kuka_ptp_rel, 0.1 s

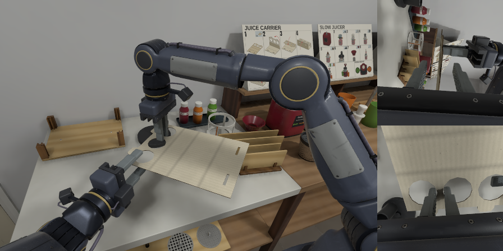R joints -34 54 -2 47 -16 95 1, 534 37 206, -7 -5 -100, -55 84 0, 14. L joints 53 29 38 123 85 53 118, 469 135 194, 55 -84 0, 7 4 100, 46. Torso joints 479. Base. Camera 91 246 569, 69 -46 -56, -53 -84 5

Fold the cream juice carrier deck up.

R: GRIP(0.0)
L: PTP_REL {A1 -0.21, A2 0.15, A3 0.05, A4 0.01, A5 0.24, A6 -0.22, A7 -0.20}
